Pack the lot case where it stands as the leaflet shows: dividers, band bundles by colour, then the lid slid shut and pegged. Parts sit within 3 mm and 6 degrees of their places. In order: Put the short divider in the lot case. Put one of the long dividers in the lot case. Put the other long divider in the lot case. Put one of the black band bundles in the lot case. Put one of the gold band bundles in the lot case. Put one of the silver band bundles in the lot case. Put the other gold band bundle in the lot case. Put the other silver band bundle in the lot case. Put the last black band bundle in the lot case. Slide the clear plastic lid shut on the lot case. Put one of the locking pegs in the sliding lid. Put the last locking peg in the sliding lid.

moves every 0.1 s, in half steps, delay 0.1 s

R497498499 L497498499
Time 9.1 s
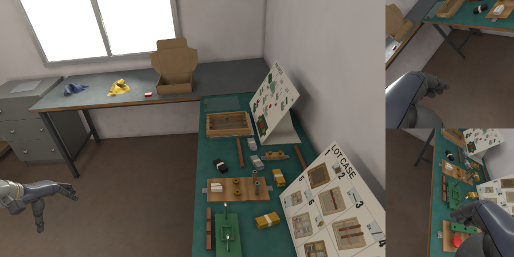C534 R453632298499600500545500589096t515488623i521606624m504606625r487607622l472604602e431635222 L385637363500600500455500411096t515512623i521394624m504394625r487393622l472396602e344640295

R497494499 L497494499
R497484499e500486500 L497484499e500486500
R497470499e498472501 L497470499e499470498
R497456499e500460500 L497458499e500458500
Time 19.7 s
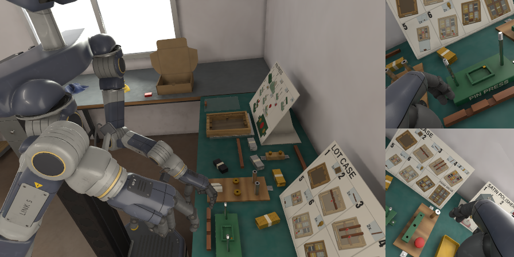C534 R475600323500600501600500496096t515488623i523606624m506606625r491540566l479539560e396604312 L487676392503596472400504503055t515488624i524418625m506418625r490460566l479461560e402643460

hold
hold
L497496504
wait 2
L500514500
L499530498
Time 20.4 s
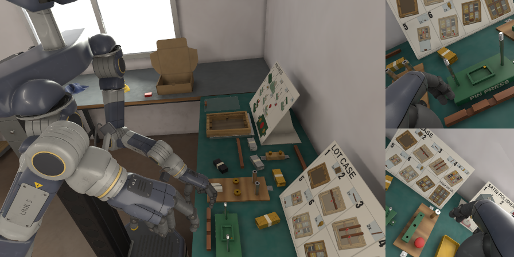C534 R475600323500600501600500496096t515488623i523606624m506606625r491540566l479539560e396604312 L487676392503596472400504503055t515488624i524418625m506418625r490460566l479461560e402644460

L500534500
L500528500
L498526501
L498528501
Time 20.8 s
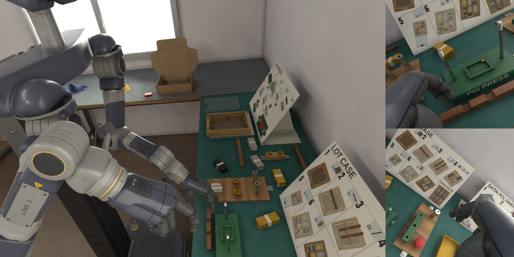C534 R475600323500600501600500496096t515488623i523606624m506606625r491540566l479539560e396604312 L487683391503596472400504503055t515488624i524418625m506418625r490460566l479461560e402644461

L498528501
L497524504
L497514504
hold
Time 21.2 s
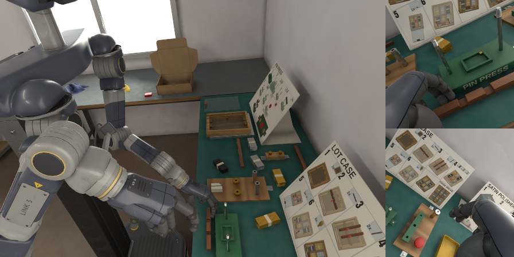C534 R475600323500600501600500496096t515488623i523606624m506606625r491540566l479539560e396604312 L487689392503596473400504503055t515488624i524418625m506418625r490460566l479461560e403644462

hold
L503498501t500496500i500504500m500504500
L509498500t500495500i500505500m500505500
L512498501t500495500i500505500m500505500
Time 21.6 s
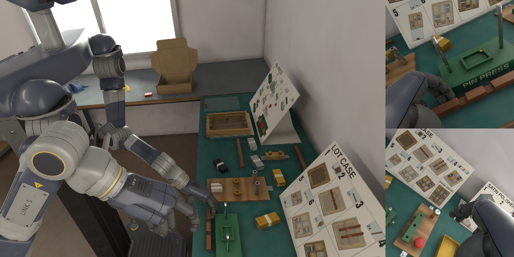C534 R475600323500600501600500496096t515488623i523606624m506606625r491540566l479539560e396604312 L488689391503596472400504503051t515486624i524420625m506420625r490460566l479461560e403644461

L512500501t500496500i500505500m500505500
L510500501t500496500i500504500m501505500
L511500503t500496500i500504500m501505500
L508500502t500496500i500503501m500505500
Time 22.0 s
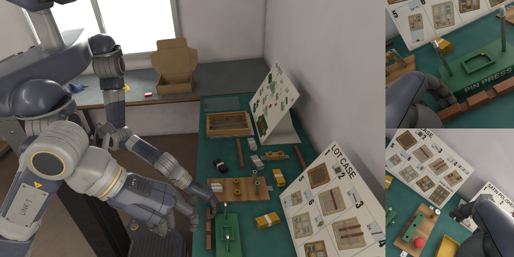C534 R475600323500600501600500496096t515488623i523606624m506606625r491540566l479539560e396604312 L490689391503596472400504503037t515481624i523431625m506427625r490460566l479461560e404643460

Lt500496500i500503501m500505500
Lt500495500i500503501m500505500
Lt500495500i500505500m500505500
Lt500495500i500506500m500505500
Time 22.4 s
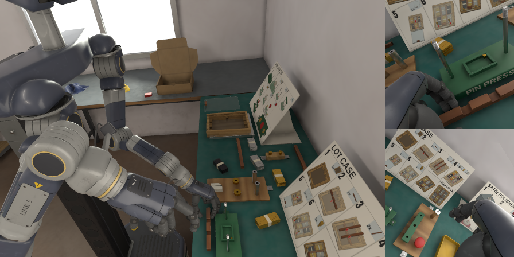C534 R475600323500600501600500496096t515488623i523606624m506606625r491540566l479539560e396604312 L492689391503596472400504503026t515476625i523436626m507433625r490460566l479461560e404643459

Lt500495500i500506500m500505500
Lt500495500i500506500m500505500
Lt500495500i500506500m500505500
Lt500495500i500507500m500506500
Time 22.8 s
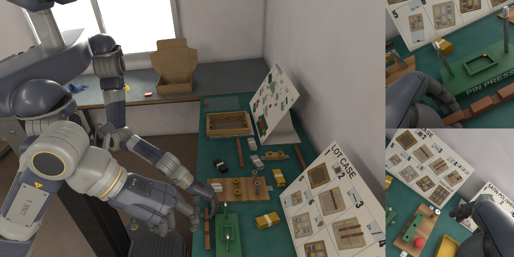C534 R475600323500600501600500496096t515488623i523606624m506606625r491540566l479539560e396604312 L491689391503596472400504503014t515470625i524443626m507439626r490460566l479461560e404643459

L496502500t500500499i500501499m500506500
Lt500500499m500506499
Lm500506499
Lt500492499i499506499m499501499
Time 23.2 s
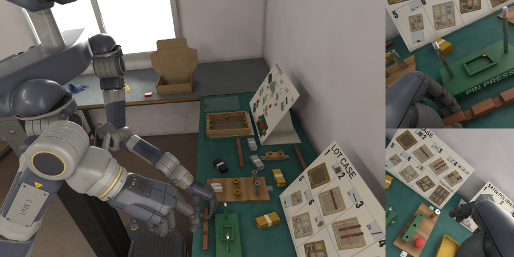C534 R475600323500600501600500496096t515488623i523606624m506606625r491540566l479539560e396604312 L491689391504596472400504503012t515472624i524444626m507445626r490460566l479461560e404643459

Lt501487497i499509498m499502498r500499498l500500498
Lt501484496i498510498m499504498r500500497
Li498509497r500500497l501500497
L499500503t501486496r500500497
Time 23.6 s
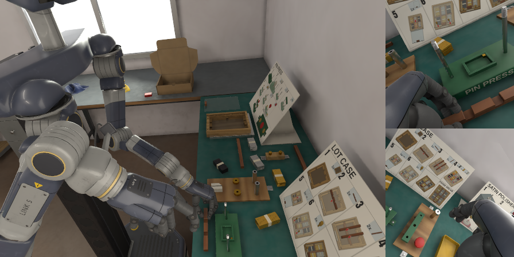C534 R475600323500600501600500496096t515488623i523606624m506606625r491540566l479539560e396604312 L491689391503596472400504503009t515470625i524446627m506445625r490460563l479461558e404643459

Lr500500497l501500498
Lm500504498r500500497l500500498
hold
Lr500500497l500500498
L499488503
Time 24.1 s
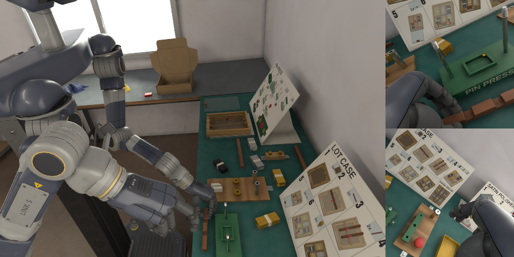C534 R475600323500600501600500496096t515488623i523606624m506606625r491540566l479539560e396604312 L491689391503596472400504503009t515470625i524446626m506445625r491460559l479461555e404643459

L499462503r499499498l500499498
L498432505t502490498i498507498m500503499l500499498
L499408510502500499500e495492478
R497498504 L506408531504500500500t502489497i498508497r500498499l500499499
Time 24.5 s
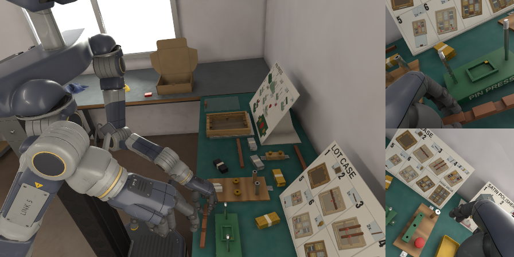C534 R475600323500600501600500497096t515488623i523606624m506606625r491540566l479539560e396604311 L491679392503596473400504503010t515470625i524446627m507444625r490459557l479460552e403643457

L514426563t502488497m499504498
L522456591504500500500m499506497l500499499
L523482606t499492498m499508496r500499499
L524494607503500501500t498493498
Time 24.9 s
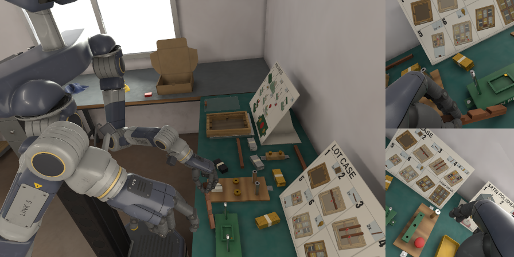C534 R475600323500600501600500496096t515488623i523606624m506606625r491540566l479539560e396604311 L495666407504597476400504503002t517465624i523454624m506443626r490458556l478458551e405645463

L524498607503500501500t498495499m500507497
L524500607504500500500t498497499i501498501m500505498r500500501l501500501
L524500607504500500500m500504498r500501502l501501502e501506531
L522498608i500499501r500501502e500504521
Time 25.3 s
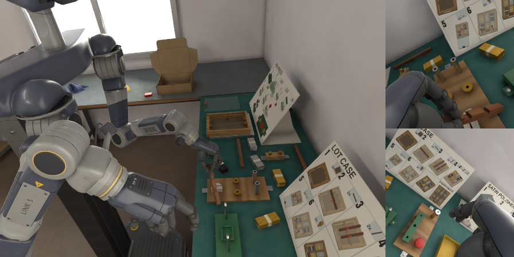C534 R475600324500600501600500497096t515488623i523606624m506606625r491540566l479539560e396604312 L500665430503598478400504503004t517467624i523453624m506444626r490457556l478458551e406647472

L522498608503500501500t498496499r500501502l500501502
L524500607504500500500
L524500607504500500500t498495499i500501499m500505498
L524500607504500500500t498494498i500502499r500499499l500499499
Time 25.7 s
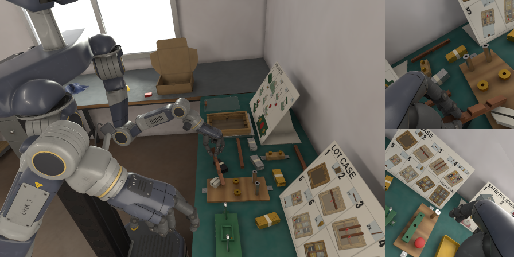C534 R475600324500600501600500496096t515488623i523606624m506606625r491540566l479539560e396604311 L505665454503598481400504503004t516467624i523452625m506444625r490459559l478460553e408647473

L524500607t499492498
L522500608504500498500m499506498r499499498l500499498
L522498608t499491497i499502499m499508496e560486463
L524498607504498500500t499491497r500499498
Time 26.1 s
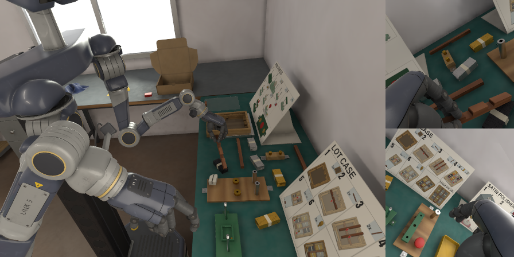C534 R475600323500600501600500496096t515488623i523606624m506606625r491540566l479539560e396604311 L511665477503598483400504503003t515466624i523453624m506443626r490457557l478458552e418645466

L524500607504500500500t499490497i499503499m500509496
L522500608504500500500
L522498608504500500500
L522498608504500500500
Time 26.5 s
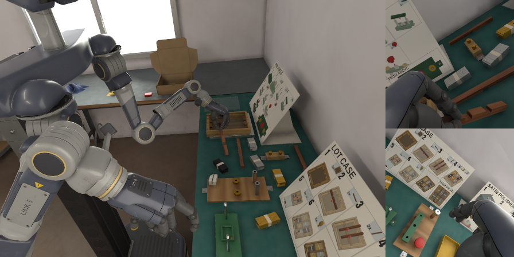C534 R475600323500600501600500496096t515488623i523606624m506606625r491540566l479539560e396604311 L516665501503599485400503503001t516466624i522456623m507443626r490457556l478458551e436640466

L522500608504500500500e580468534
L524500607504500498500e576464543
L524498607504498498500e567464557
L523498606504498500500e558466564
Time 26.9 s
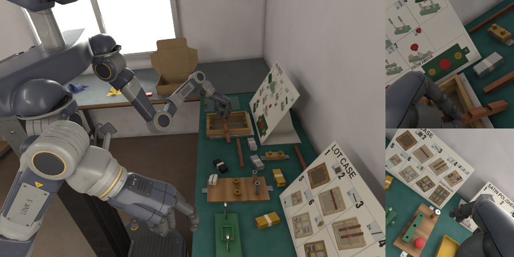C534 R475600324500600501600500496096t515488623i523606624m506606625r491540566l479539560e396604312 L522665524503599487400504504001t516466624i522456623m507443626r490457556l478458551e452633477

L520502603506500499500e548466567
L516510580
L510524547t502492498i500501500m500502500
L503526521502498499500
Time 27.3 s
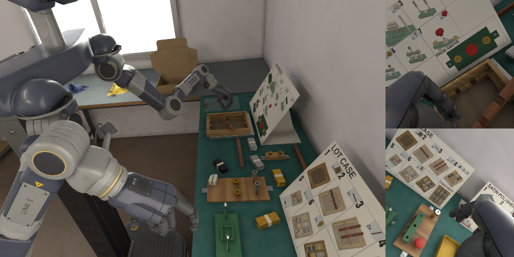C534 R475600324500600501600500496096t515488623i523606624m506606625r491540566l479539560e396604312 L526667544503599490400504504000t514462623i523454624m506451623r490457556l478458551e460627489

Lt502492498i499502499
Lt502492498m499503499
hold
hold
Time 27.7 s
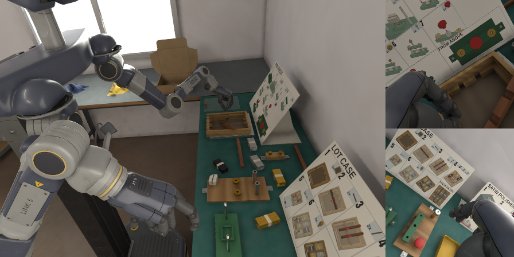C534 R475600324500600501600500496096t515488623i523606624m506606625r491540566l479539560e396604312 L526670545503599491400504503000t514460623i523452625m506451624r490457556l478458551e459627489

L497502495496494502500t501496498i500500499m500499499r500501501l500500501
L496506484493486504500t501505500i501491501m501491501r499500503l501501504
L495510471491478505500t501513501i501485501m501485501r500502508l501502506
L495512462489472506500t500515502i501483501m501484502r500502508l501503505
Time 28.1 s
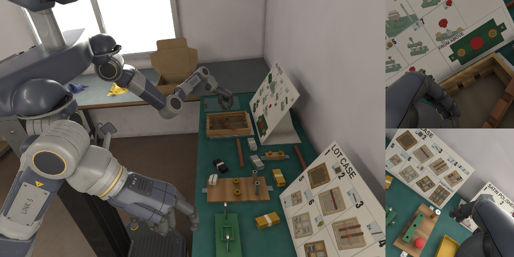C534 R475600324500600500600500496096t515488623i523606624m506606625r491540566l479539560e396604312 L526671543502599487400502496001t515462623i524447625m506445624r490457558l478459554e458629486

L493512458486468508500t500510501i500488500m500489501l500501504
L494514460486466508500r500501503
L495516466488470507500
L496516475489476506500l501500501
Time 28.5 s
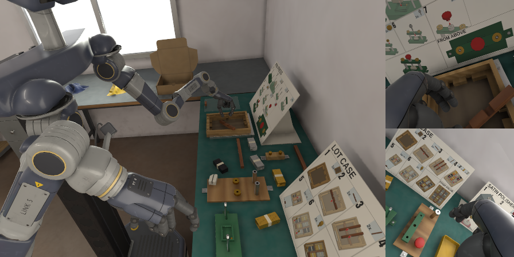C534 R475600324500600501600500496096t515488623i523606624m506606625r491540566l479539560e396604312 L525674533501598478404495472027t515474624i524432625m506432625r490460566l478461559e454632477

L497520481492486502500
L498528483
L497534486
L499532489500500500500e493504492
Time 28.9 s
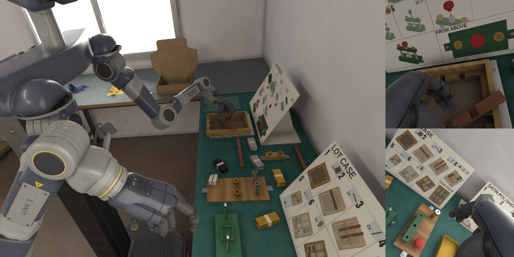C534 R475600324500600501600500496096t515488623i523606624m506606625r491540566l479539560e396604312 L525679529502597474407492464028t515475624i524432625m506431625r490460566l479461559e451633475

L499522494
L499508498
hold
hold
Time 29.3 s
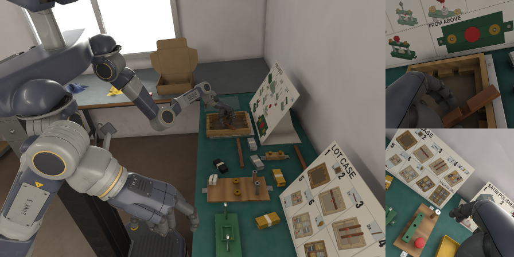C534 R475600324500600501600500496096t515488623i523606624m506606625r491540566l479539560e396604312 L525683527502597474407492464028t515475624i524432625m506431625r490460566l479461559e451634474

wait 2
Lt500495500i500505500m500505500
hold
Lt500495500i500505500m500505500
Lt500496500i500505500m500505500
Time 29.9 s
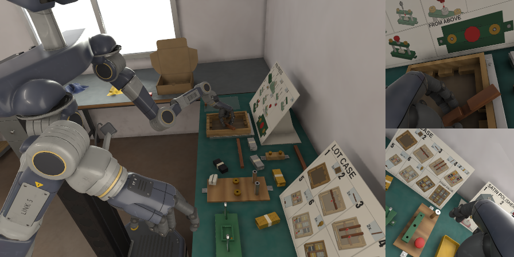C534 R475600324500600501600500496096t515488623i523606624m506606625r491540566l479539560e396604312 L525683527502597474407492464018t515470624i524437625m506436625r490460566l479461559e451634474

Lt500496500i500505500m500505500
Lt500496500i500505500m500506500
Lt500498500i500506500m500506500
Lt500498499i500502499m500501499
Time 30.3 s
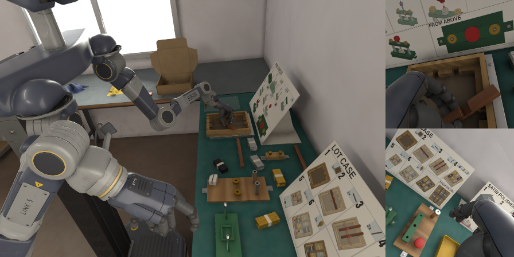C534 R475600324500600501600500496096t515488623i523606624m506606625r491540566l479539560e396604312 L525683527502597474407492464011t515468625i524442626m506442626r490460566l479461559e451634474

Lt500492498i499503499m500502498r500500498l500500499
Lt501487496i499503498m500503497r500500497l500500497
Lt501487496i499505498m500505498r500500497
Li499506498m499507498r500500497l501500497
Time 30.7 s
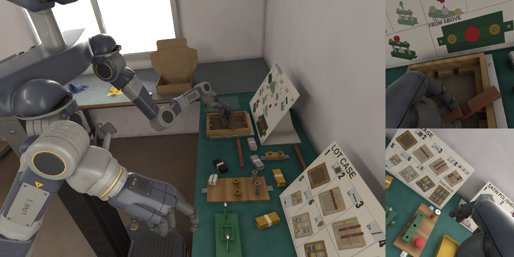C534 R475600324500600501600500496096t515488623i523606624m506606625r491540566l479539560e396604312 L525683527502597474407492464010t515466624i524441625m507441625r490460564l479461557e451634474

Lr500500497
Li498507498m499507497r500500497l501499498
Lr500500497l500499498
L499496503502500499500
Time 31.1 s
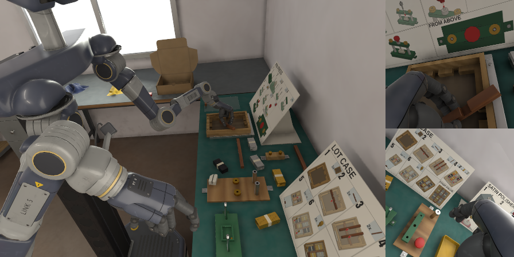C534 R475600324500600501600500496096t515488623i523606624m506606625r491540566l479539560e396604312 L525683527502597474407492464009t515466624i523442626m506442625r490460560l479460554e451634474

L499482503504504500500i499506498r500499497l500500498
L499470503511510499500
L498468501520516498500
L498474501526522497500m500505498r499499499l500499499
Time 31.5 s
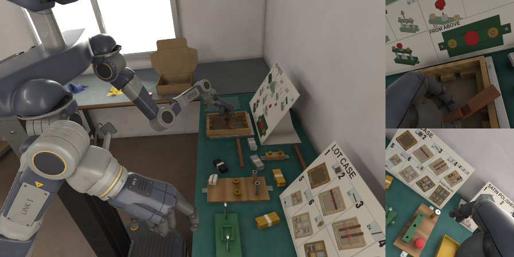C534 R475600324500600501600500496096t515488623i523606624m506606625r491540566l479539560e396604312 L525678528501598483405496470009t515466624i523442626m506442625r490459557l479460552e450634473

L500478504529524498500
L500482509529524498500
L501486511528524496500r500499499l500499499
L501492511528524496500
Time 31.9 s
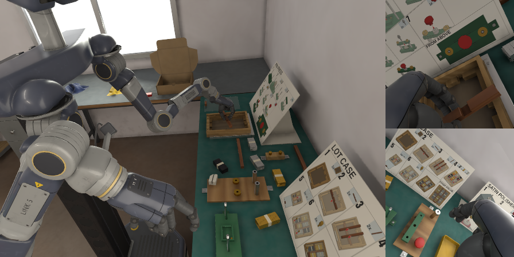C534 R475600324500600501600500496096t515488623i523606624m506606625r491540566l479539560e396604312 L525674530501600504401502488009t515466624i523442626m506442626r490458557l478459551e446636473

L503496514528522496500
L503498514524520498500
L502500512517516498500
L500500509512510498500
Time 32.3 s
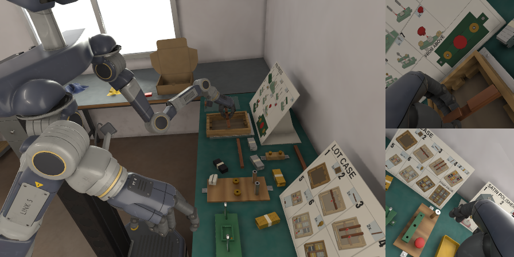C534 R475600324500600501600500496096t515488623i523606624m506606625r491540566l479539560e396604312 L526674533505598521400504503009t515466624i523442626m506442626r490458556l478458551e443638475

hold
hold
L498510501
L499520503
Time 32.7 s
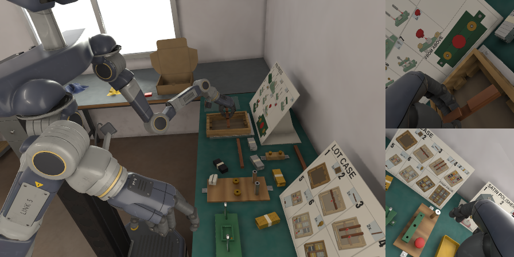C534 R475600324500600501600500496096t515488623i523606624m506606625r491540566l479539560e396604312 L527674534506597524400504505009t515466624i523442626m506442626r490458556l478458551e443639475

L497524504502500499500
L496520502e498500496
L497518499
L500516500
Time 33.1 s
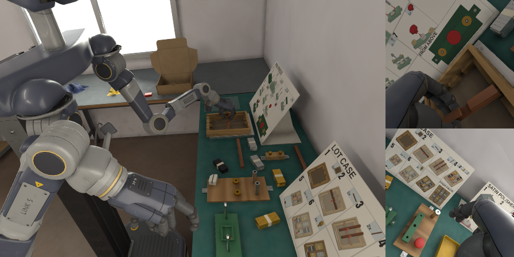C534 R475600324500600501600500496096t515488623i523606624m506606625r491540566l479539560e396604312 L526679534506597525400505505009t515466624i523442626m506442626r490458556l478458551e442639474

L498520501497500499500
L497522499
L497518499496500500500
L499510498494500501500
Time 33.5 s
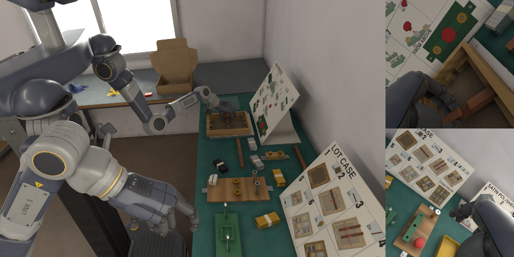C534 R475600324500600501600500496096t515488623i523606624m506606625r491540566l479539560e396604312 L526684534506597523400505505009t515466624i523442626m506442626r490458556l478458551e441639475

L498508501489500501500
L500508504487500500500
L500508504487500500500
L497506504487500500500
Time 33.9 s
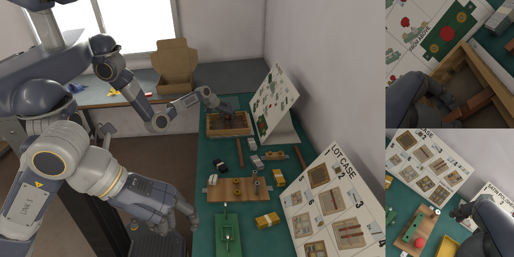C534 R475600324500600501600500496096t515488623i523606624m506606625r491540566l479539560e396604312 L527686534505599514400504505009t515466624i523442626m506442626r490458556l478458551e444638477

L498506505487500500500
L498506505488500499500
L497504504493500499500
hold
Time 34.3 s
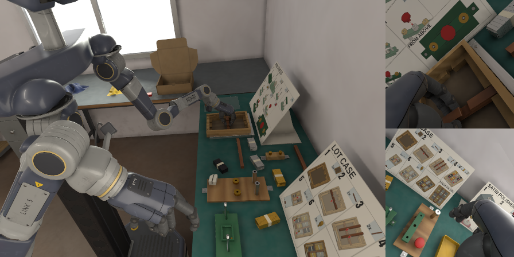C534 R475600324500600501600500496096t515488623i523606624m506606625r491540566l479539560e396604312 L527687534505600506400505505009t515466624i523442626m506442626r490458556l478458551e446637479

hold
L497504504494500501500
L498508505488500499500
L497506504491500500500
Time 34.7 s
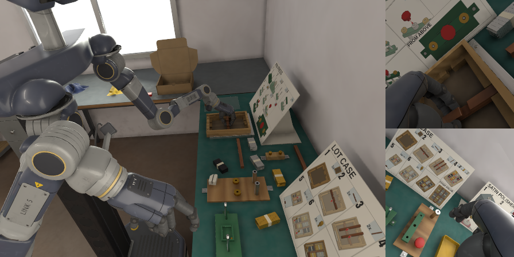C534 R475600324500600501600500496096t515488623i523606624m506606625r491540566l479539560e396604312 L527688534505600502400505505009t515466624i523442626m506442626r490458556l478458551e448636480

hold
hold
Lt501492498i499505498m500505498r500499500
L498502501502500499500t500497499i500502499m500502499
L498500501t500501500i500499500m500499500r500501500
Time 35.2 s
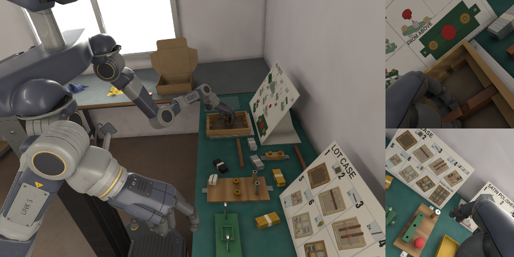C534 R475600324500600501600500496096t515488623i523606624m506606625r491540566l479539560e396604312 L527688534505600501400505504010t515466624i524441626m506441626r490457556l478458551e448636481

L498496501498500501500t500502500i500498500m500498500r500501500
L498476501t500503500i500497500m500497500
L498450501t500504500i500496500m500496500
L496422493499502498500t500511500i500488500m500488500r500500503l500502504
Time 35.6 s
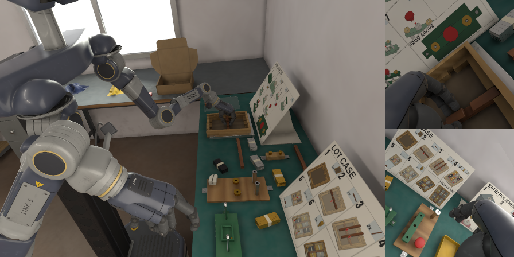C534 R475600324500600501600500497096t515488623i523606624m506606625r491540566l479539560e396604312 L526683534505600500400504504017t515470624i524438626m506438626r490458556l478458551e449636480

L493408479500506500500t500515500i500484500m500484500r500501503l500501503e512490484
L485422451500506500500r500501507l501502506e495500471
L477448424500506500500e469514460
L471474409498506501500l500500503
